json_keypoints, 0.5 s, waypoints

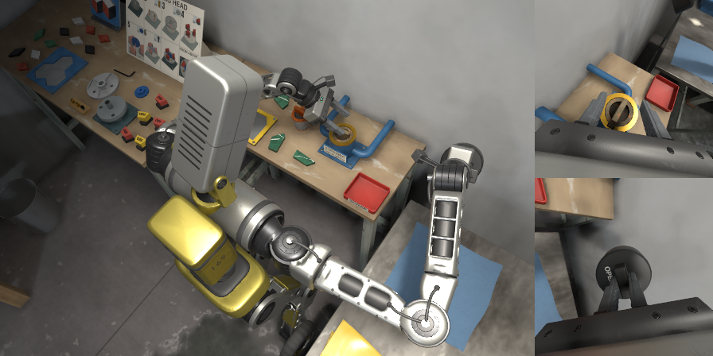R 494 -388 225, 69 9 -72, 68 26 69, 17. L 482 -40 148, 28 -66 -70, -92 -39 0, 58. Base. Camera -141 -501 1171, 29 43 -85, 65 -74 -15
{"right": {"points": [411.5, -398.5, 311.6, 481.6, -392.7, 212.6, 507.0, -383.1, 238.2]}, "left": {"points": [448.9, 39.0, 232.5, 446.4, -55.1, 148.5, 518.5, -24.4, 148.5]}, "base": [0.0, 0.0, 0.000]}

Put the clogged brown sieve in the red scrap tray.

{"right": {"points": [411.4, -398.5, 311.7, 487.4, -390.5, 218.7, 501.1, -385.4, 232.5]}, "left": {"points": [477.7, 47.4, 194.8, 452.5, -39.9, 110.9, 512.7, -36.3, 110.7]}, "base": [-0.1, 0.0, 0.000]}
